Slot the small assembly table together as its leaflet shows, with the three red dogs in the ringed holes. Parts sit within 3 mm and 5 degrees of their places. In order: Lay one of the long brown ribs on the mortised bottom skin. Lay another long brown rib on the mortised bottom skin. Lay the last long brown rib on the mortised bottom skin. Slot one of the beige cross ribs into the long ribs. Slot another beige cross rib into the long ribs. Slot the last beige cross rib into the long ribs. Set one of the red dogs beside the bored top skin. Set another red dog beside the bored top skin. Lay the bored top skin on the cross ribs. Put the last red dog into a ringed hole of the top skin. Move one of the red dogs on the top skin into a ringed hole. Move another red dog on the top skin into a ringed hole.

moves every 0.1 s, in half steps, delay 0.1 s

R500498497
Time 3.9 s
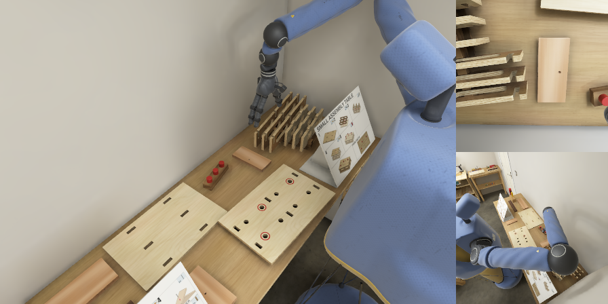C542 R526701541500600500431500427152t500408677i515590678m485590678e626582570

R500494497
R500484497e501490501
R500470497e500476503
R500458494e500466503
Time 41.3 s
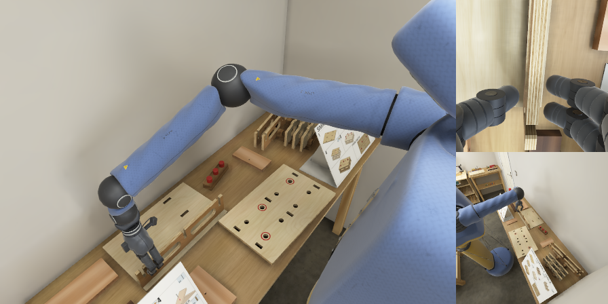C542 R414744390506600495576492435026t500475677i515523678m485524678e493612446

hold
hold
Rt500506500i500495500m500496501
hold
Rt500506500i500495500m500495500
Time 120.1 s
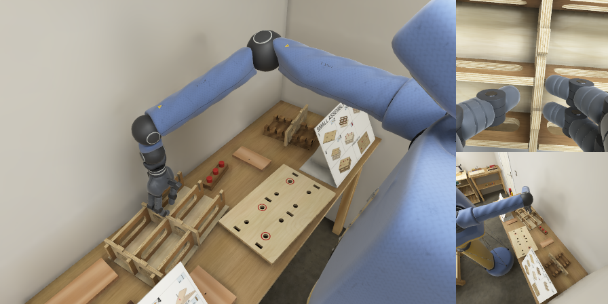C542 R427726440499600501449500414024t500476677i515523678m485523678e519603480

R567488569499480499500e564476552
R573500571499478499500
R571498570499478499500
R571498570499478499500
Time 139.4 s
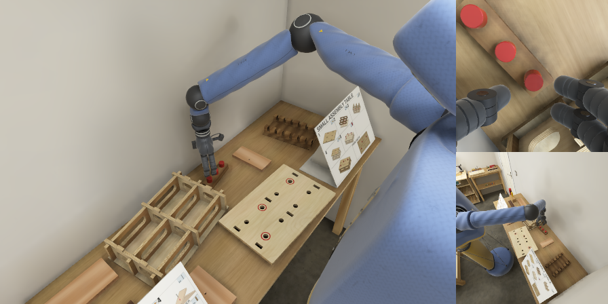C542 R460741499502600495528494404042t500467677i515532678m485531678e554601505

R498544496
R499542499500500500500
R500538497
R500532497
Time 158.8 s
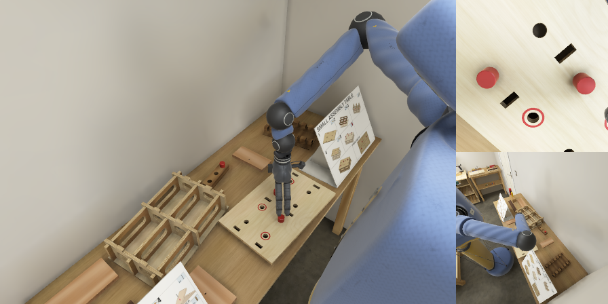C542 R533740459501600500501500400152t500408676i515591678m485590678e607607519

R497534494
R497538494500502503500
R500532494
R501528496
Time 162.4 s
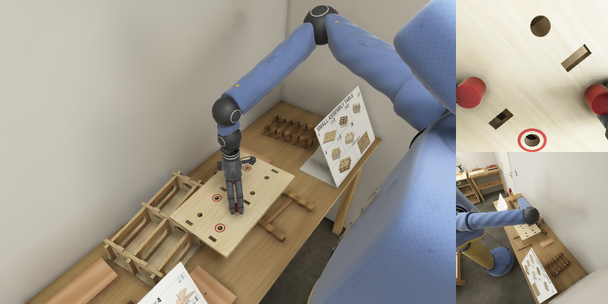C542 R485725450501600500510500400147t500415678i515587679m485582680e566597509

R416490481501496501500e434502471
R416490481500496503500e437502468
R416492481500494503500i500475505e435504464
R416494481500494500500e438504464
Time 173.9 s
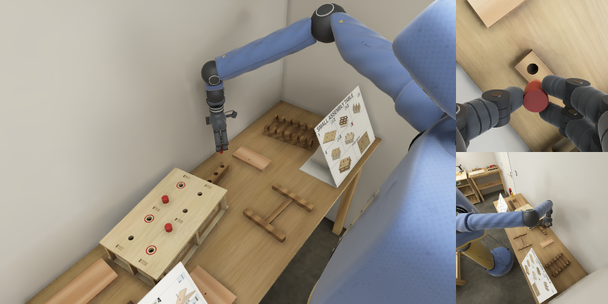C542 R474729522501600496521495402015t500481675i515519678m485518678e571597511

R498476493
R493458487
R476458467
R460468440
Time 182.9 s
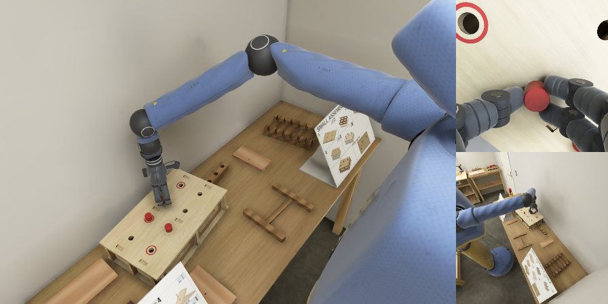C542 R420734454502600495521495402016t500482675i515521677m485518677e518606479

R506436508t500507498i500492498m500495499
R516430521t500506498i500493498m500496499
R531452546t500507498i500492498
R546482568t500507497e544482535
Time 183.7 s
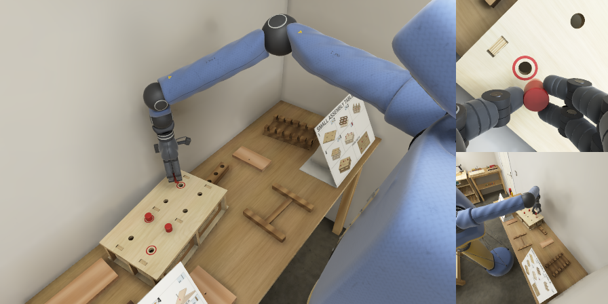C542 R431721473501600494521494402015t500482675i515520678m485517677e531595490

R503518500
hold
hold
hold
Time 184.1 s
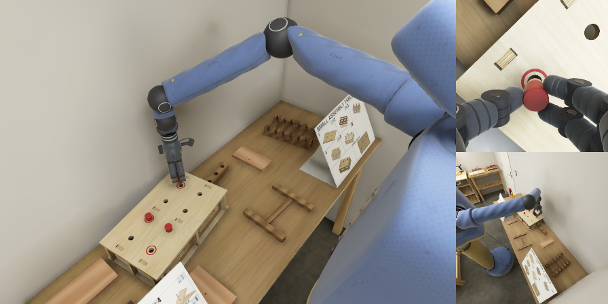C542 R433725475502600495521494402015t500481675i515520678m485517677e532598491

hold
hold
R498502493506500503500
R500506489510500504500
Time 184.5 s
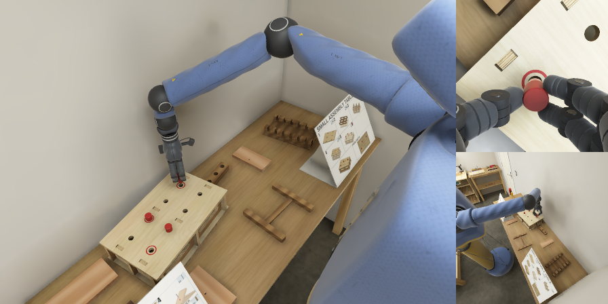C542 R433725475502600495521494402015t500481675i515520678m485517677e532598491

R501506490509500503500
R500504494
R500504497
R500506497
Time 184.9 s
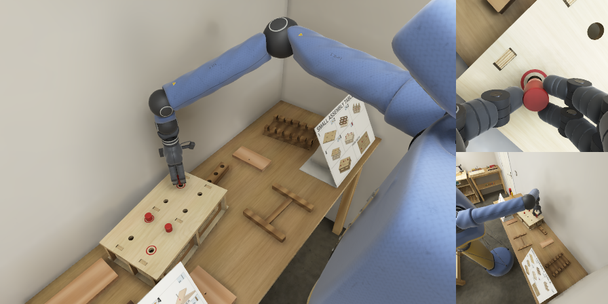C542 R433727474500600500521500402015t500481675i515520678m485517677e532598490

R500508497
R500508497
R500508497
R501510496
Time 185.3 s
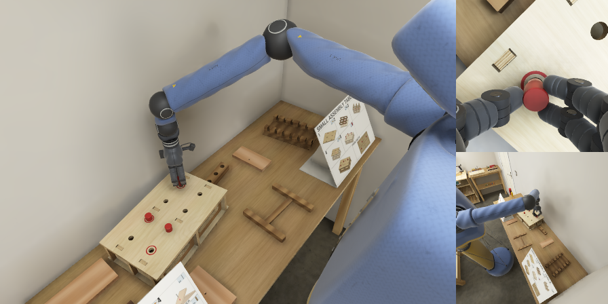C542 R433729474500600500521500402015t500481675i515520678m485517677e531600490

R501512496
R500514497
R500514497
R500512497
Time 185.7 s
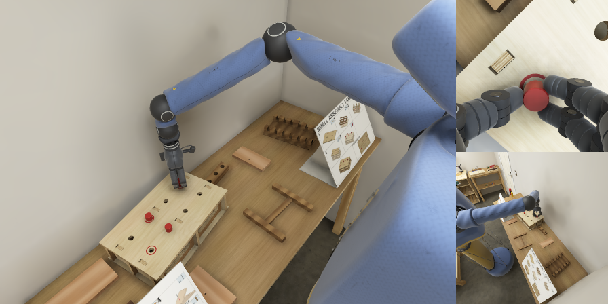C542 R433733474500600500521500402015t500481675i515520678m485517677e531603490

hold
hold
R501500499m500498500
hold
Rt500504499i500495499
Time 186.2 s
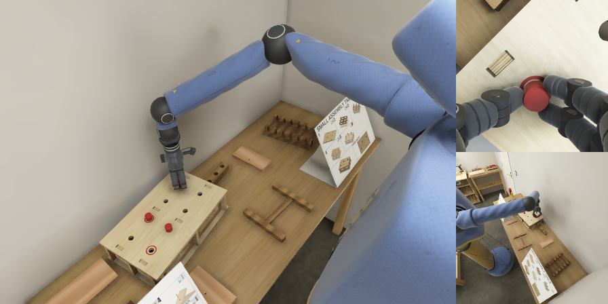C542 R433734474500600500521500402015t500481675i515520678m485518677e531603490

R500498497t500501500i500498500m500499500
R500496497t500499500i500501500m500501500
R500496497t500498500i500502500m500502500
R500494497t500497500i500503500m500503500
R501492496t500496500i500504500m500504500
R501488496t500490501i500509500m500511500
R501474496t500491501
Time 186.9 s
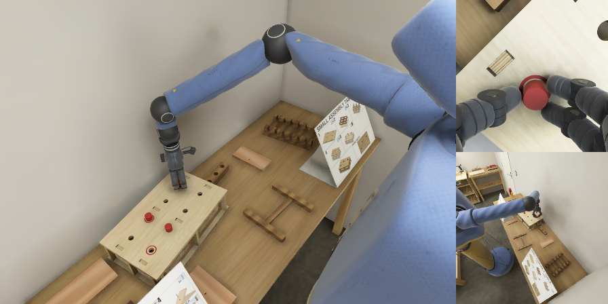C542 R433733474500600500521500402024t500477675i515525678m485522677e531603490

R498458490t500493501i500505500
R496450466e497470494
R495450441499500499500t500498500m500502500
R492462418
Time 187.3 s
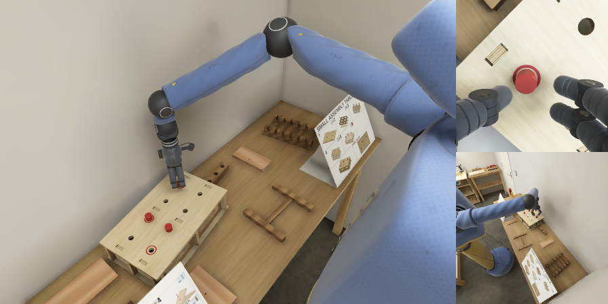C542 R432725469500600500521500402040t500468676i515531678m485530678e532598490

R490478406496500499500t500499500
R491488401
R491488401497500497500
R491486401497500497500e462498467
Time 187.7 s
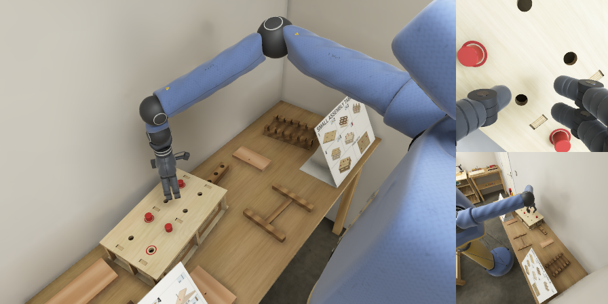C542 R430720449500600498521498402042t500467676i515531678m485531678e527596486

R491486401
R490486406497500500500
R492492413496500499500
R494504439
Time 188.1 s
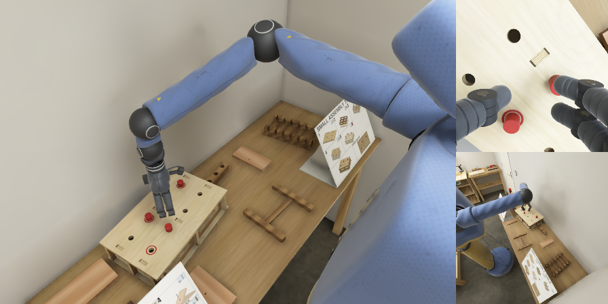C542 R428718428501600496521496402042t500467676i515531678m485532678e519595479

R496514466
R500510486
R500502494
hold
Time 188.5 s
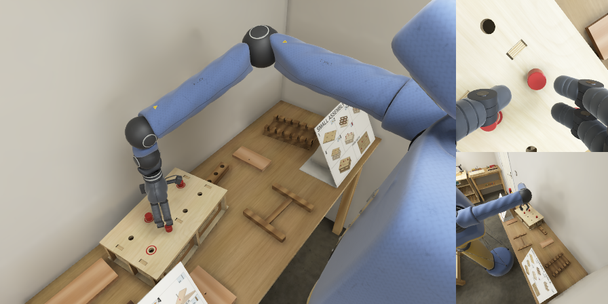C542 R428720422502600495521495402042t500467676i515531678m485532678e515598476

hold
R500516494
R501534493
R501544493499500501500
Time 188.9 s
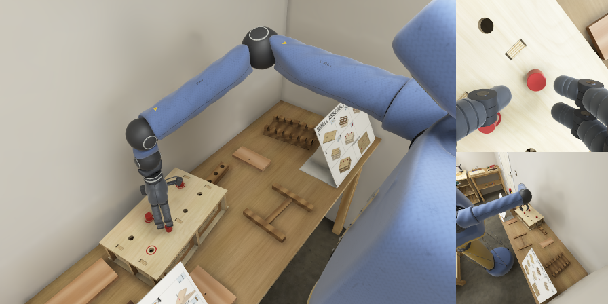C542 R428724421502600495521495402042t500467676i515531678m485532678e515601475

R500544494
R503542497
R503534497
R500518497
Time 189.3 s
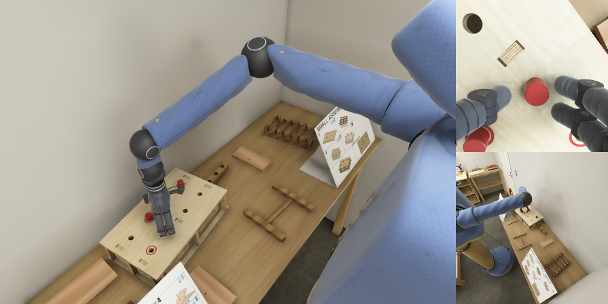C542 R428733421501600494521494402042t500467676i515531678m485532678e514607475

hold
hold
Rt500503501i500496500m500497501
Rt500511501i500488500m500489501
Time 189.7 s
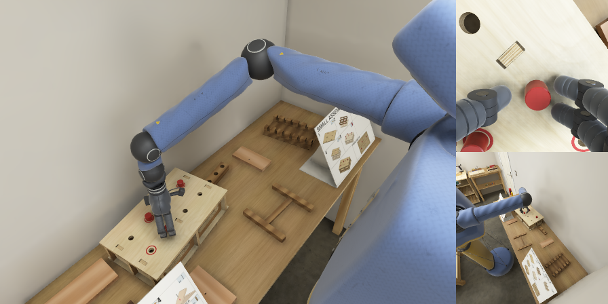C542 R428734421501600495521495402041t500468676i515531678m485531678e514607475

Rt500512500i500488500m500489500
Rt500509500i500493500
Rt500501499i500499499m500499499
Rt500503498i500497498m500498499
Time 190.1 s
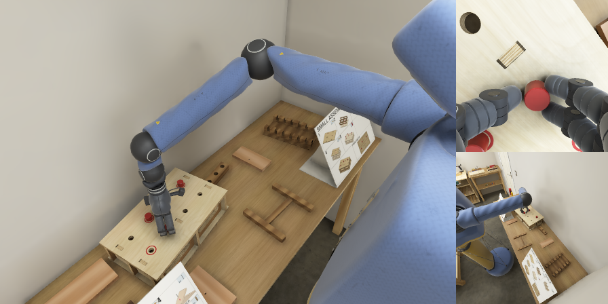C542 R428734421501600495521495402021t500478677i515522679m485521678e514607475

Rt500507496i500494497m500495498
Rt500507497i500493498m500495498
Rt500506498i500493498m500495498
Rt500503500i500494499m500497500
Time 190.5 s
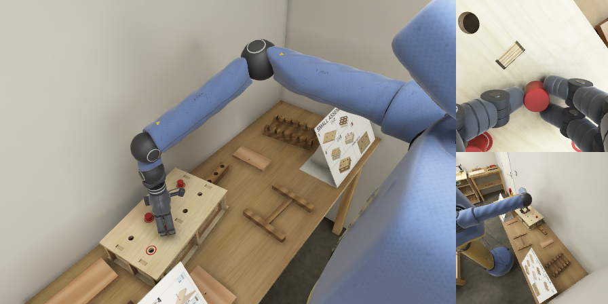C542 R428734421501600494521494402016t500481674i515521677m485519677e514608475

R500494497t500504499i500493498m500496499e497496497
R500478497t500505498m500495499e499482499
R500460497t500507497i500492497
R495438490t500505498i500493498m500496499
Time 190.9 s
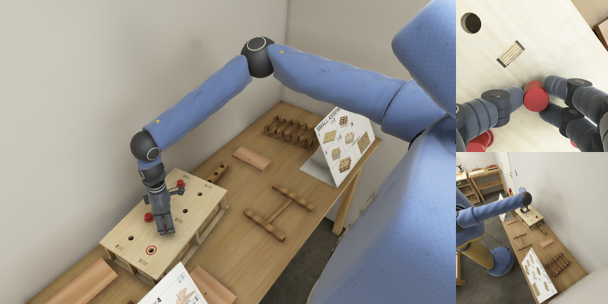C542 R428731421501600494521494402016t500481675i515520677m485518677e514606475

R487430476t500504499i500494499m500497499
R470450450t500505499i500493499m500496499
R455478428501500499500t500507498i500492498m500495499
R451500421t500509497i500492497m500495498
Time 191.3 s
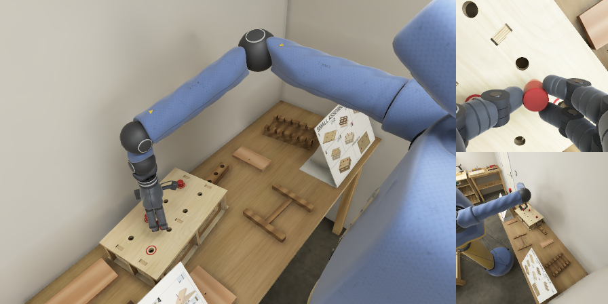C542 R422720412501600494521494402015t500481675i515520678m485518677e509599468

R455510431501500499500e449512435
R472520457t500508497
R488526481t500506498i500493498m500497499
R500518494t500507498i500492498m500496499
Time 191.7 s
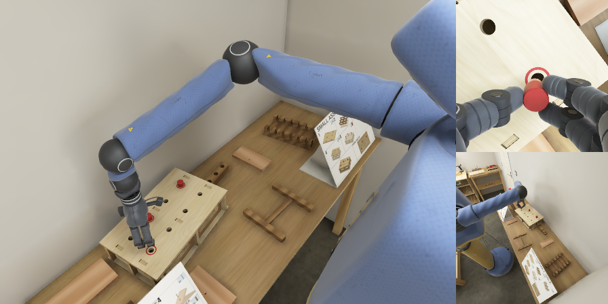C542 R415723402502600495521495402015t500481675i515520678m485518677e501601459

R504504498t500506498i500493498
Rm500496499
hold
hold
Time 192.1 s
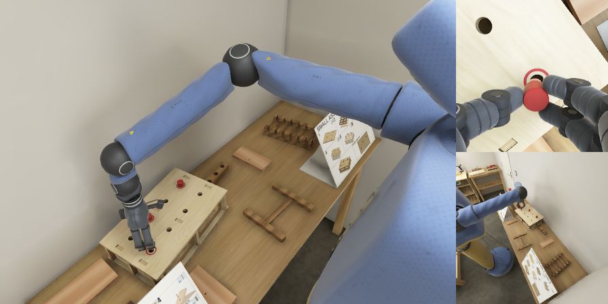C542 R415725402502600495521495402015t500481676i515520678m485518677e501603459

R500502492504500501500
R504506487507500504500
R504506490506500503500
R501504496
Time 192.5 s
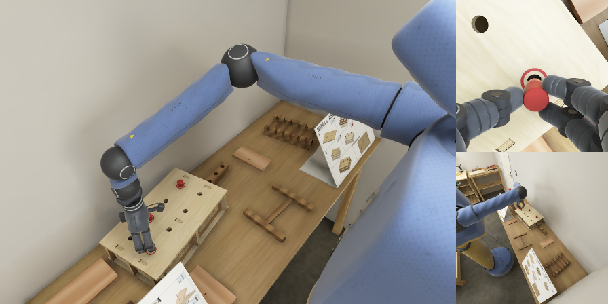C542 R415726400500600498521498402015t500481676i515520678m485518677e500603458

R501506499
R501508499
R501508499
R501508499
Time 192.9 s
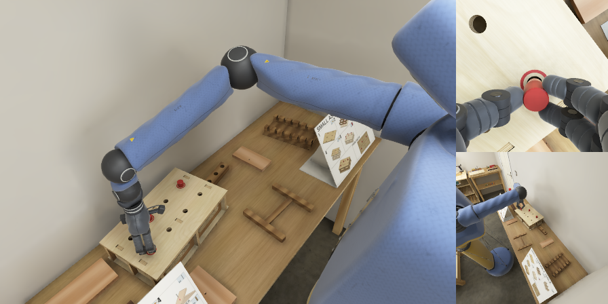C542 R415729400500600498521498402015t500481676i515520678m485518677e500605457

R501508499
R500510497
R500512497
R501514499
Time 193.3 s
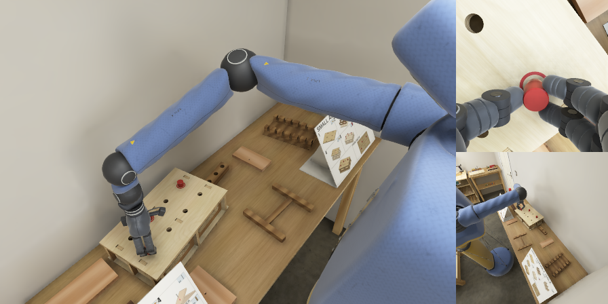C542 R415731400500600498521498402015t500481675i515520678m485518677e499606457

R501514499
R501514499
hold
hold
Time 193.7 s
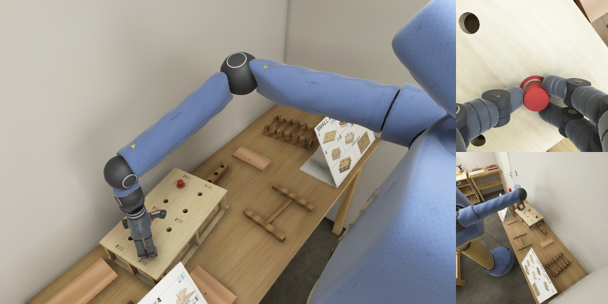C542 R415734400500600498521498402015t500481675i515520678m485518677e499608456

R500500497t500507498i500492497
Rt500506498
Rt500505498i500494498m500497499
R500498497t500502500i500498500m500499500
R500496497t500499500i500501500m500501500
Rt500498500i500502500m500502500
R501494499t500497500i500503500m500504500
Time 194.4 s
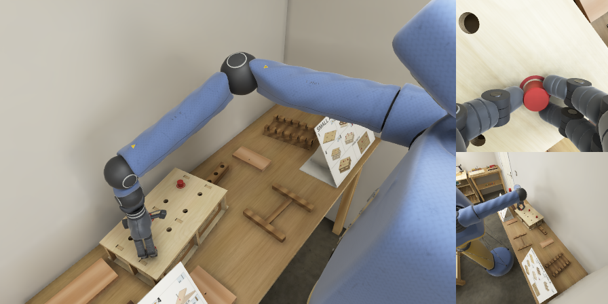C542 R415734400500600498521498402017t500481676i515521678m485519678e499608456

R501492499t500496500i500504500m500504500
R501488499t500487500i500512499m500512500
R503472497t500486501i500512500m500513501
R503452497
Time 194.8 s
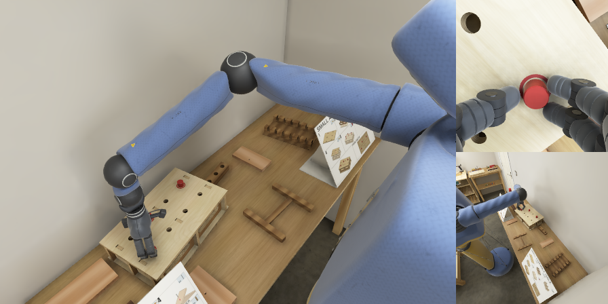C542 R415733400500600498521498402029t500474676i515526678m485525678e499608457

R511426500m500506500e509444508
R521408501t500498500e513408507
R534404502e523410516
R544410500e529432525
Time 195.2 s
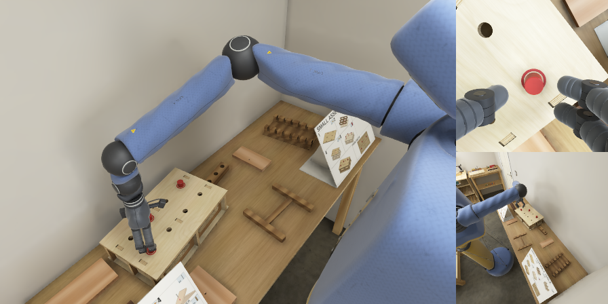C542 R418715400500600499521499402049t500464677i515535678m485535678e503589460

R540430502e526452522
R526452502e517470514
R514476500e507492507
hold
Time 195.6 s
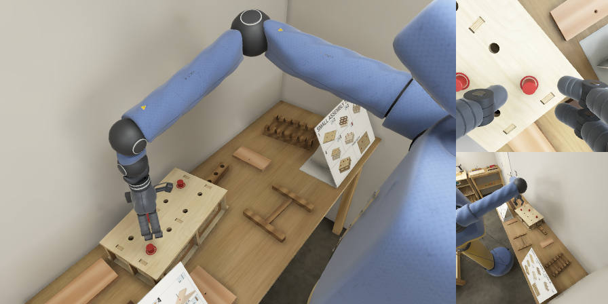C542 R425703401499600499521499402050t500463677i515535678m485536678e508582463

hold
hold
hold
hold
